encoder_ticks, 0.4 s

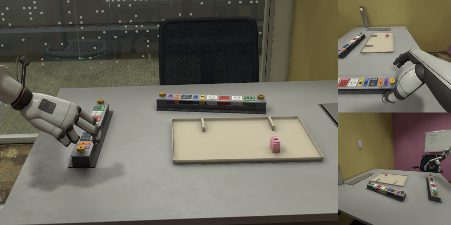R joints 57 14 127 57 54 -91, 465 -255 118, 20 52 -83, 91 -41 -3, 119, tips 21 -4 177, 33 136 178, 9 136 178, -14 57 94, -31 56 85. Torso joints 451. Base. Camera 624 -1525 741, 9 91 -41, 99 -11 -2
2698,2211,3492,2692,2664,1017,119,21,-4,177,33,136,178,9,136,178,-14,57,94,-31,56,85,451,0,0,2048

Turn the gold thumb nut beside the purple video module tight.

2575,2059,3570,2653,2370,1271,84,21,15,177,33,119,178,9,116,178,-14,57,94,-30,56,84,451,0,0,2048
